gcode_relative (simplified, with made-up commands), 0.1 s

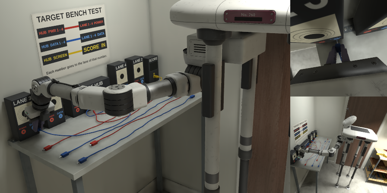R 800 386 897, 44 0 -90, -1 -100 0, 15. Base. Camera -333 999 1450, 61 -71 -35, -77 -63 -7

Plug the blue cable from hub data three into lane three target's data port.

G91 G1 X5.0 Y0.2 Z0.1 A0.0 B0.0 C0.0 S0.0
M100 (base) -0.4 0.0 0.0
